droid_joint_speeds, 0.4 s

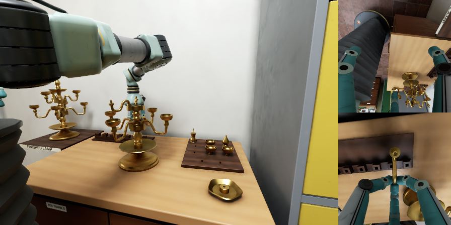R joints 104 48 -118 70 -102 94 -32, 566 -411 1006, -4 0 -100, -93 -37 4, 4, tips 0 -11 145, 9 6 146, -7 4 145. L joints 89 30 -64 106 -117 125 40, 430 73 1153, -14 -28 -95, 99 4 -16, 142, tips 0 82 147, 71 -41 147, -71 -41 147. Torso joints 430. Base. Camera -235 -348 1198, 94 -28 -18, -29 -96 -2

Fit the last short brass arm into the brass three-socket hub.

[0.65, 0.25, -0.07, 0.44, -0.12, 0.57, 0.74, 0.92, 0.000, 0.019, -0.014, -0.021, -0.013, -0.021, 0.022, -0.013, -0.019, 0.00, 0.00, 0.00, -0.01, 0.00, 0.00, -0.01, 0.00, 0.000, 0.000, 0.000, 0.000, 0.000, 0.000, 0.000, 0.000, 0.000, 0.000, 0.000, 0.000, 0.000]
